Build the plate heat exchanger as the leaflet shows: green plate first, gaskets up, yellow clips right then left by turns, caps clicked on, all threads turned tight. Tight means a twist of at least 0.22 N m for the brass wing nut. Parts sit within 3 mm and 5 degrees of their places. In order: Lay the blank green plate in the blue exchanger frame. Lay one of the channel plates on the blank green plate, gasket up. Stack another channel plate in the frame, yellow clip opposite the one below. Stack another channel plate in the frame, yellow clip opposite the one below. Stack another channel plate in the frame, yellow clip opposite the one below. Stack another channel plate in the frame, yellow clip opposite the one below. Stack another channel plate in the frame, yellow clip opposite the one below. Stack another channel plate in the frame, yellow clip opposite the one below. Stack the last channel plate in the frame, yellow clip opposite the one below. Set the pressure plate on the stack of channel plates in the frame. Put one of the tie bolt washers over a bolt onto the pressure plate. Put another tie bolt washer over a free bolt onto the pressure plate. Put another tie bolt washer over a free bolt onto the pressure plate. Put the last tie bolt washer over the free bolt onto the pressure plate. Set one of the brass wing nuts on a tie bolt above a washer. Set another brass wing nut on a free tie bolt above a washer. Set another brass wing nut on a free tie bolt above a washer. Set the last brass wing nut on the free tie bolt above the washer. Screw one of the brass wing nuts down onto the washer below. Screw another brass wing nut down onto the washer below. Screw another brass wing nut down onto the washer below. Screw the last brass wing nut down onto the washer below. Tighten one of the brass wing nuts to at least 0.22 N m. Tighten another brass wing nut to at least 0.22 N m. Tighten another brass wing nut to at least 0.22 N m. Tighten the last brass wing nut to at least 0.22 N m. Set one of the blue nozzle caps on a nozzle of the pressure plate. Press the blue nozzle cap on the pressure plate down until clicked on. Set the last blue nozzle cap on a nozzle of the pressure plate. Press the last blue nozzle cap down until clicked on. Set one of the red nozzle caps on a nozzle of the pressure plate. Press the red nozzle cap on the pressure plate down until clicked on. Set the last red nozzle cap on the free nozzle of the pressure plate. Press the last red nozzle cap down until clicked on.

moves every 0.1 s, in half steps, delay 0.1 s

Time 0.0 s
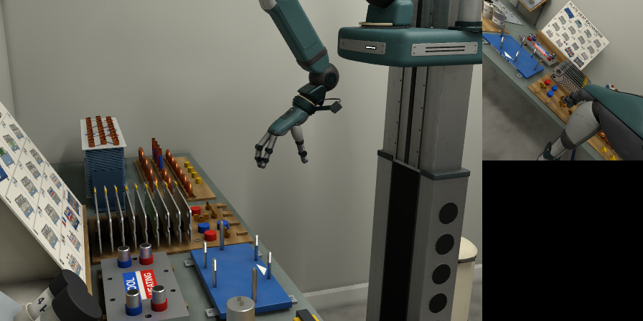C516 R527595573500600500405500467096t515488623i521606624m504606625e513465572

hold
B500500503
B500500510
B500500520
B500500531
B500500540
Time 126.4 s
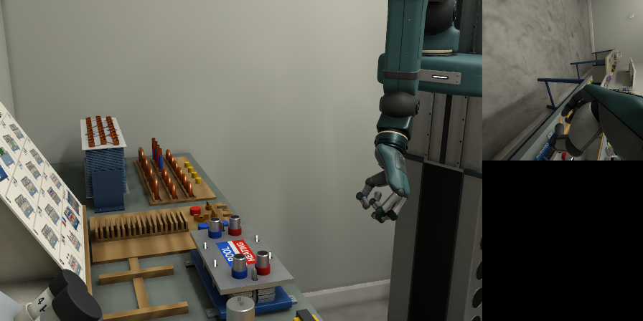C516 R563600493443582501530522407009t517529606i518561607m506544574e585460525

R552488493479558453500t500500501i499503501
R555488493482558453500m500500502
R551490495483554455500t500500501
R547490496485548459500
R535492496488538467500
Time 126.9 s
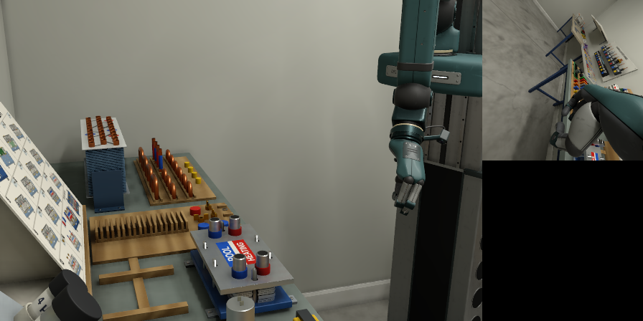C516 R578597492482598505485502401007t517531606i518562608m506544574e591457525

R525496497493526479500
R514498500496514487500
R506500500
hold
hold
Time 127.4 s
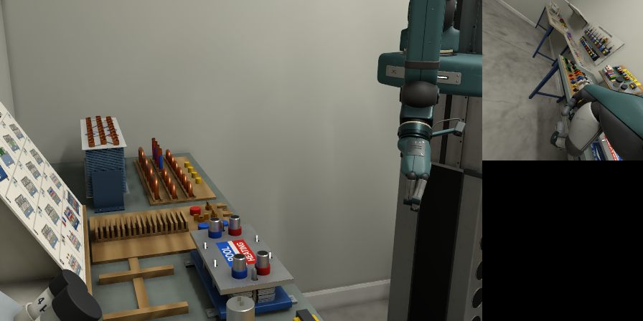C516 R584596491500600500465500406007t517531606i518562608m506544574e593456525

R500500500500500500500
B500500497
B502500491
B504500481
R497500500 B506500470
B507500459
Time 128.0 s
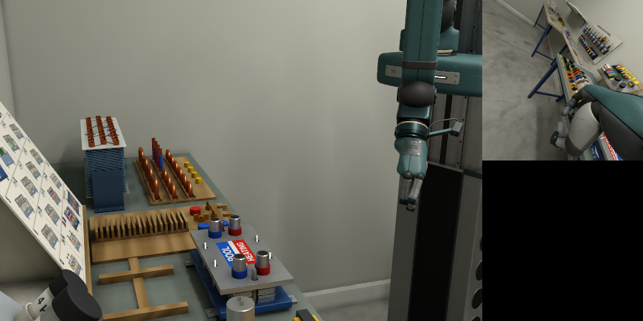C516 R582596492500600500463500407007t517531606i518562608m506544574e591456525

B509500450
R499500502 B511499442
B513499435
R497500500 B514499428
B515499423
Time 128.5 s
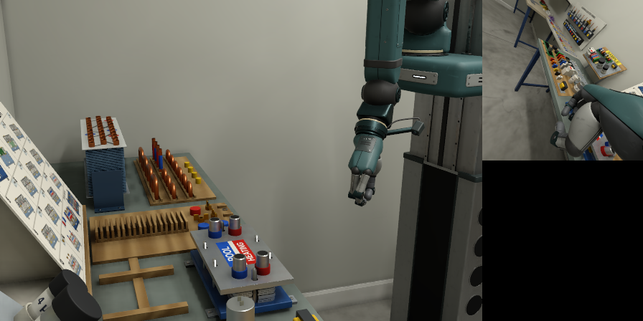C516 R558596500500600500446500416007t517531606i518562608m506544574e574456531

B516499419
R499500502 B516499416
B517499414
B517499413
B516499415
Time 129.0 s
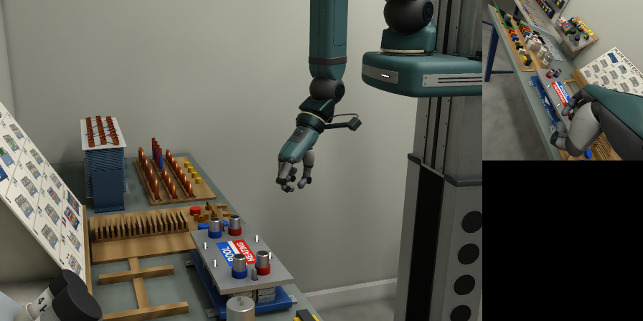C516 R526596521500600501424500434007t517531606i518562608m506544574e549456546

B516499416
B515499420
B515499425
B513499432
B512499439
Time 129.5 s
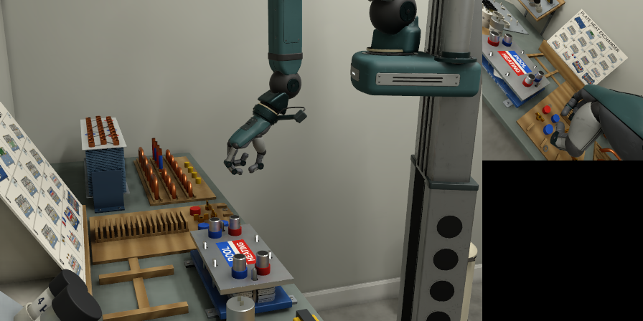C516 R500597550500600500409500459007t517531606i518562608m506544574e531456568

B510499447
B509499456
R500500500 B507499466
B504499477
R502498498 B502500487
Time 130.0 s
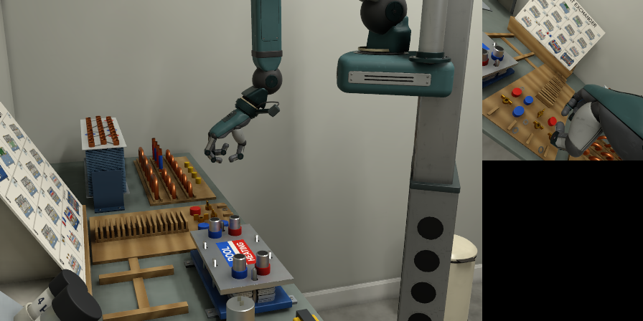C516 R489597572500600500403500476007t517531606i518562608m506544574e522456584

hold
hold
hold
R503510495
R508522488498498500500
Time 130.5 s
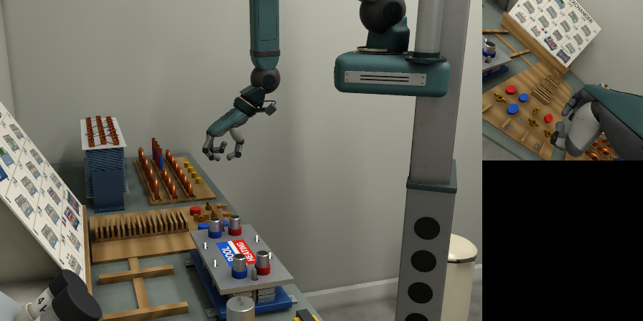C516 R488596574500600500402500478007t517531606i518562608m506544574e522456586

R512542477496496503500
R516560468496494503500
R523580459494494503500
R526590454493492505500
R523590461495494505500
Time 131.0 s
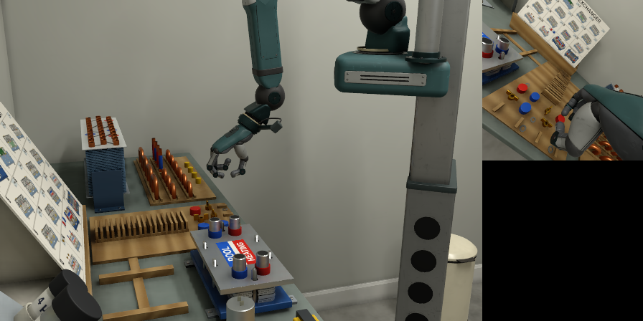C516 R492608568499600498403498474007t517531606i518562608m506544574e516468579

R519580470494494503500
R509558484
R505536495
R500516500
R502506500500500500500
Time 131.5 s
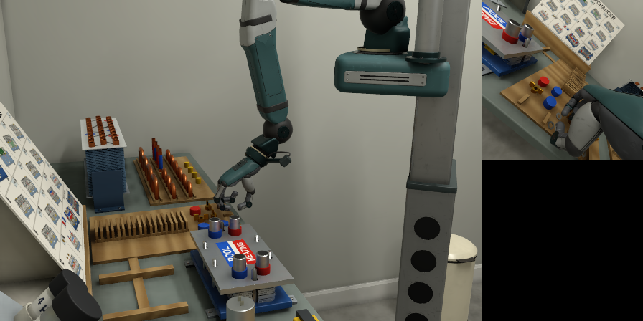C516 R495626562496600494404495471007t517531606i518562608m506544574e512488572

R500500500
hold
hold
hold
R500510500
R500520498
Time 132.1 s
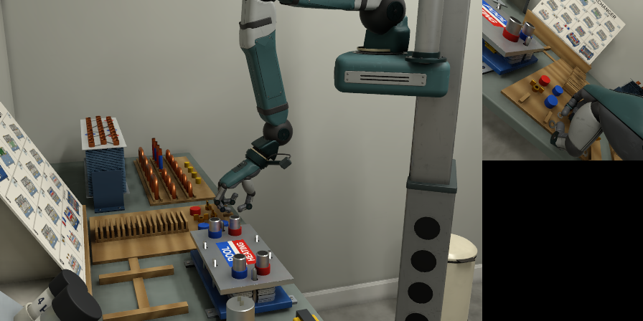C516 R495627562496600494404495471007t517531606i518562608m506544574e511489572

R500526498
R500528498
R500524498
R500520498t500505500i500495500
R500510500
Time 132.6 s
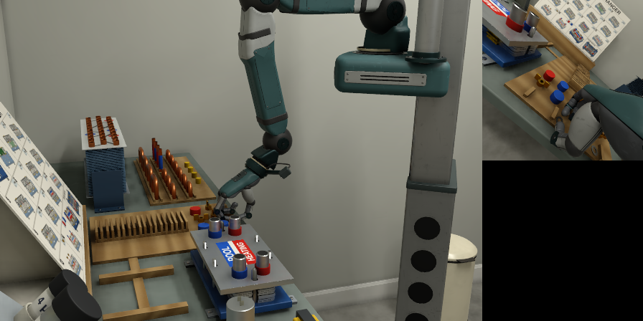C516 R495633561497600494404495471007t517532607i518562608m506544574e511495572

R500506500
Rt500499500i500499499
R498508500t500500499i500497498m500500499
Rt501501499i501496498m500500497
hold
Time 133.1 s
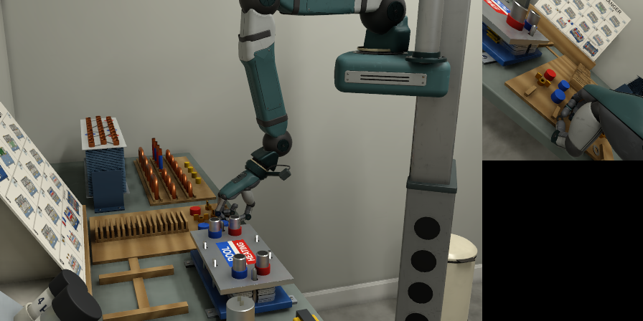C516 R495634561496600494404495471003t518534605i518559607m506543574e511496572

Rt500502500m500500497
Rm500500497
R500504500m500500497
R500488500
R502466498m500500497
R503434485500496500500
